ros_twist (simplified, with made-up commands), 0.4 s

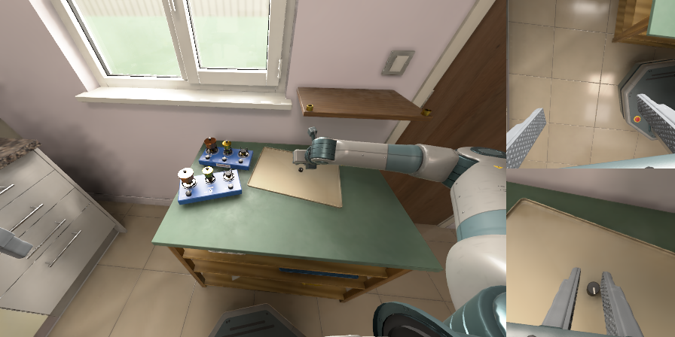R 671 -328 843, 64 -13 -75, -21 -98 0, 29. L 331 466 1025, 0 0 -100, 0 -100 0, 128. Base. Head -10 43. Camera 135 -13 1354, 72 -12 -69, -17 -99 0

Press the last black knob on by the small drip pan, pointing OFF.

right_twist: {linear: {x: 0.002, y: -0.001, z: 0.000}, angular: {x: 0.00, y: 0.01, z: 0.00}}
right_gripper: {position: 0.029}
left_twist: {linear: {x: 0.000, y: 0.000, z: 0.000}, angular: {x: 0.00, y: 0.00, z: 0.00}}
left_gripper: {position: 0.128}
cmd_vel: {linear: {x: 0.000, y: 0.000}, angular: {z: 0.000}}
head: {pan: 0.00, tilt: 0.00}
